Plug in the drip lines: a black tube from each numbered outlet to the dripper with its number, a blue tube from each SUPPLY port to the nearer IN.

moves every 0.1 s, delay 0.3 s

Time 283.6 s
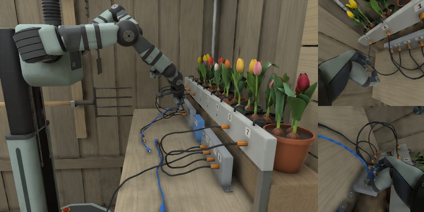C515 R526575518529596500497501600001t513531590i515550592m505539552r492537547e470486459 L497541561500600500427499432012t514478590i514443591m506463563r492466555e442452579

R502526503500503500500
R504521503500502500500
R506513501500502500500
R507505499
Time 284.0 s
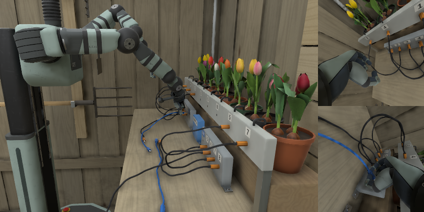C515 R528583519528596499501501600001t513531590i515550592m505539552r492537547e470492460 L496541561500600500427499432012t514478590i514443591m506463563r492466555e442452579

R506500499
R506499499
R506499499
R508498498t503514492i502486492m500499500
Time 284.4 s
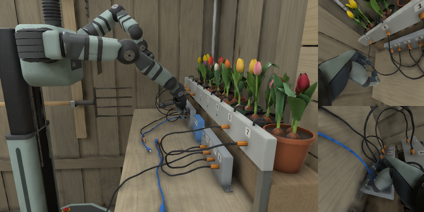C515 R530589520528596498503501600001t513531590i515550592m505539552r492537547e470502462 L496541561500600500427499432012t514478590i514443591m506463563r492466555e442452579

R509497497t503517490i503484490
Rt503519489i502482488
Rt503521486i502480485
Rt504523484i504478483
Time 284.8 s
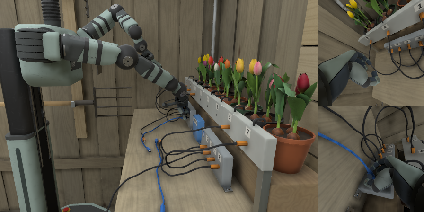C515 R532589520528596498502501600000t515531589i518550592m505538552r492537546e469507462 L496541561500600500427500432012t514478590i514443591m506463563r492466555e442452579

Rt504525481i504476481
Rt504525482i505477482r500500501
R507496496
R508496495500501498500
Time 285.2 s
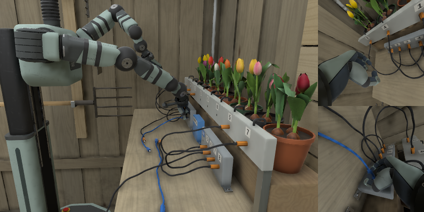C515 R532589520528596499502501600000t515532589i516550591m505538552r492537546e469509462 L496541561500600500427500432012t514478590i514443591m506463563r492466555e442453578

R508495494500500497500
R509494494500500497500
hold
R508494495
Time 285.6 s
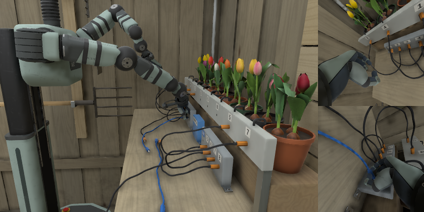C515 R533589520530595499501501600000t515532589i515550591m505538552r491536546e469508462 L496541561500600500427500432012t514478590i514443591m506463563r492466555e442453578

hold
hold
R507495496
R505496497
R503497498
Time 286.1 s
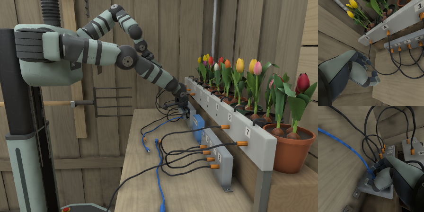C515 R533589520531595499500501600000t515532589i516550591m505538552r491536547e469507462 L496541561500600500427499432012t514478590i514443591m506463563r492466555e442453578

R501498499
R500498500t504521485i505479485m500500502r500499501
Rt502508495i502490494m500499505r500499504
R499497499t501495501i500502500m500499509r500499505
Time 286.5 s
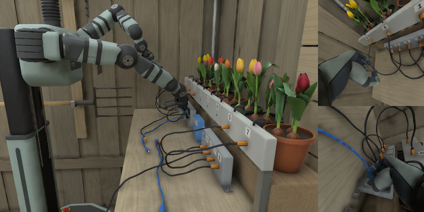C515 R533589520532595499500501600000t514532589i515550591m505538552r491536547e469507462 L496541561500600500427499432012t514478590i514443591m506463563r492466555e442452578

Rt500491502i499505500r500499505
R495497499t500491501i498506500m500500505r500499504
R489496499r500500504
R488496499t500499500i499503500r500500505
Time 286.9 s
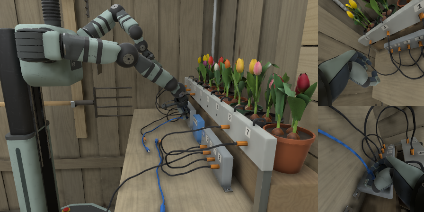C515 R532589520532595499501501600002t514529590i516552591m505536559r491535550e469505462 L497541561500600500427499432012t514478590i514443591m506463563r492466555e442452578

Rr500500503
Ri500499500r500500501
hold
Ri500499500
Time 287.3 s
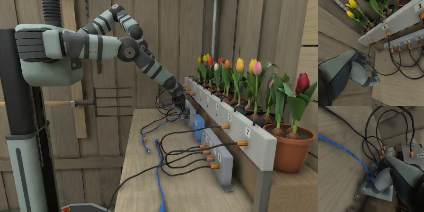C515 R529588520532595499501501600011t514523591i514557591m505536562r491534556e470500462 L497541561500600500427499432012t514478590i514443591m506463563r492466555e442452579

R498500499t500504500i500497500
Ri500495500
R497500500
Rt500502500i501495500
R498499499t500502500i501495500
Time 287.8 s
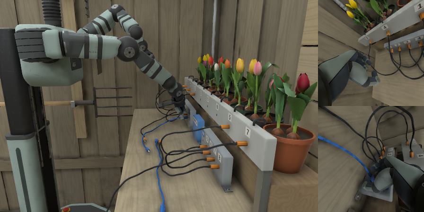C515 R529588520532595499501501600008t514525591i515555592m505536562r491534556e470500462 L497541561500600500427499432012t514478590i514443591m506463563r492466555e442452579

Ri501495500
R500499498t500502500i500495500
R500499499t500503500i500495500
R501498498t500504500i500499500
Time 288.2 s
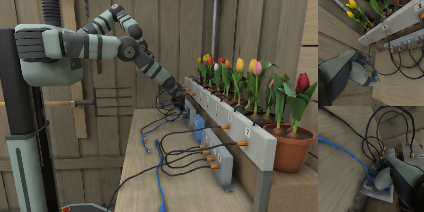C515 R529588521532595499501501600002t515528591i516548592m505536562r491534556e470500462 L496541561500600500427499432012t514478590i514443591m506463563r492466555e442452579

R503497498t500505497i501495497r500500499
R506497497t501512492i502488492m500500498r500500497
R507497497t502518488i504482487m500500497
R509497496t502518488i504482486r500500498
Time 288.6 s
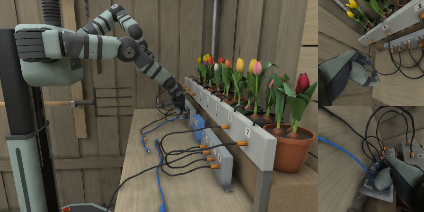C515 R529588521531595499501501600000t515530591i516546592m505536562r491534556e470500462 L496541561500600500427499432012t514478590i514443591m506463563r492466555e442452578

R511496496m500500497r500500498
R514495496t502518489i504483487r500500498
R516494495m500500497r500500498
R518494494501501498500r500500498
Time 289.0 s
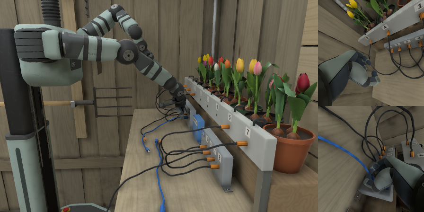C515 R530588521530595499500501600000t516531590i516545591m505536560r491534553e470502462 L496541561500600500427500432012t514478590i514443591m506463563r492466555e442452578

R517494494
R518493493i504483488m500500498r500501498
hold
hold
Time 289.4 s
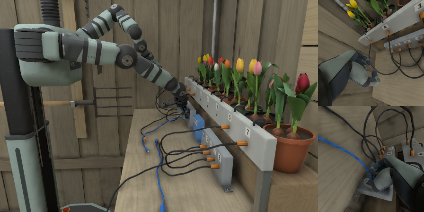C515 R531588521530596500499501600000t516531589i516545591m506537556r491534550e469507462 L496541561500600500427500432012t514478590i514443591m506463563r492466555e442453578

R515494494m500501498r500501498
R512495495t501514493i503487491m500500499r500500499
R510496495t500504498i501498497m500500504r500499503
R507497496t499493502i499509500m500500505r500500506
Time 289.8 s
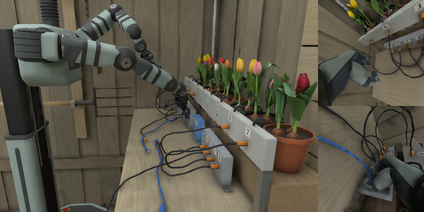C515 R531588521529596500499500600000t516531589i516544591m506537555r491535548e469509462 L495541561500600500427500432012t514478590i514443591m506463563r492466555e442453578

R505497497t499491502i498512501m500500505r500500506
R501497498t498490502i498513502m500500505r500499505
R498495500t499495500i497513503
R493495501i497508502
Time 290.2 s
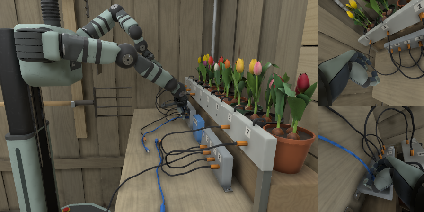C515 R532589520531595499500501600001t515528590i517548589m506537558r491535552e469506462 L497541561500600500427499432012t514478590i514443591m506463563r492466555e443453578

R488488500
R483483499500501500500
R478483499500505499500t500501500i499500499e499465500
R473487498500509498500i499499499e498465496
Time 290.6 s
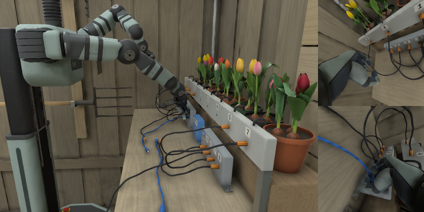C515 R531587521532595499501500600015t514521590i514561592m506537562r491534556e470502462 L497541561499600500427499432012t514478590i514443591m506463563r492466555e442452578

R466488493500513497500i499498499e498464491
R462488487499517496500i500497500e496465492
R467490476499518496500i500496500
R476493467499518496500
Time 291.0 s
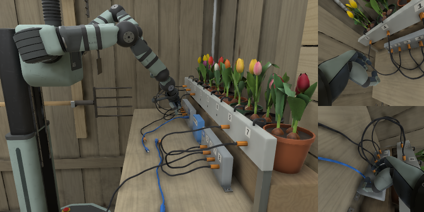C515 R522581520534594496511500599014t514522590i514561592m506537562r491534556e469487462 L496541561500600500427499432012t514478590i514443591m506463563r492466555e442453579

R483497463498518496500
R485501463498519496500
R483504460498519496500
R481506455497518496500
